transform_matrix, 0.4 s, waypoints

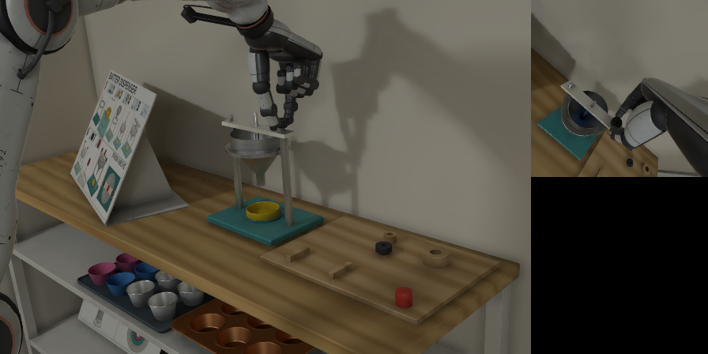R 631 438 238, 1 0 -100, 86 51 1, 12, tips 22 44 176, 22 89 178, 9 64 89, -14 61 80, -31 60 72. Camera 171 -675 539, 33 88 -33, 92 -37 -8
matrix: -0.512 0.859 0.011 0.631 0.859 0.512 0.000 0.438 -0.006 0.009 -1.000 0.238; gripper: 0.012; thumb: 0.022 0.044 0.176; index: 0.022 0.089 0.178; middle: 0.009 0.064 0.089; ring: -0.014 0.061 0.080; little: -0.031 0.060 0.072

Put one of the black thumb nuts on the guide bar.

matrix: -0.512 0.859 0.010 0.631 0.859 0.512 0.000 0.438 -0.005 0.009 -1.000 0.236; gripper: 0.000; thumb: 0.022 0.050 0.175; index: 0.023 0.082 0.176
